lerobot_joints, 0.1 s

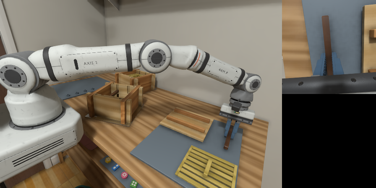R joints 41 77 33 -6 75 -46, 599 -505 32, -15 -2 -99, -11 99 0, 13. Torso joints 546. Base. Camera -15 -554 413, 68 62 -39, 68 -73 2
{"j1.pos": 41.2, "j2.pos": 77.3, "j3.pos": 33.1, "j4.pos": -6.5, "j5.pos": 75.2, "j6.pos": -45.7, "grip.pos": 12, "t1.pos": 546.0, "forward.pos": 0.0, "left.pos": 0.0, "turn_left.pos": 0.0}

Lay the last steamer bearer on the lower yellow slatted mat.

{"j1.pos": 40.2, "j2.pos": 69.0, "j3.pos": 44.8, "j4.pos": -6.4, "j5.pos": 72.4, "j6.pos": -44.9, "grip.pos": 0, "t1.pos": 546.2, "forward.pos": 0.0, "left.pos": 0.0, "turn_left.pos": 0.0}
